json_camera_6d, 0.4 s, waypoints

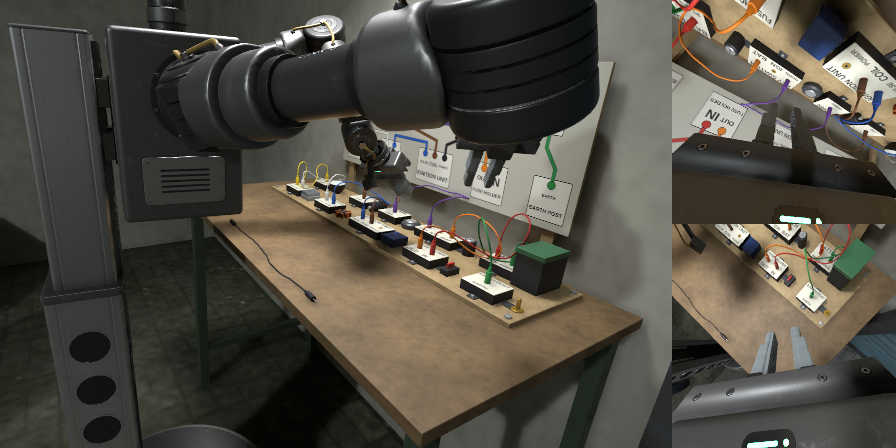R 226 -73 672, -2 63 77, 100 8 -4, 20. L 170 -85 1068, 57 54 61, -71 -4 70, 20. Base. Camera 415, 6 -94 -33
{"right": {"position": [0.226, -0.073, 0.672], "rotation": [0.088, -0.771, 0.631, 0.996, 0.081, -0.040], "gripper": 0.020}, "left": {"position": [0.170, -0.085, 1.068], "rotation": [-0.405, 0.839, -0.364, -0.711, -0.039, 0.702], "gripper": 0.020}, "base": [0.000, 0.000, 0.000]}

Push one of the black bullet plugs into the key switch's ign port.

{"right": {"position": [0.227, -0.074, 0.673], "rotation": [0.088, -0.771, 0.631, 0.996, 0.080, -0.040], "gripper": 0.020}, "left": {"position": [0.105, -0.070, 0.983], "rotation": [-0.233, 0.551, -0.802, -0.892, 0.207, 0.401], "gripper": 0.019}, "base": [0.000, 0.000, 0.001]}
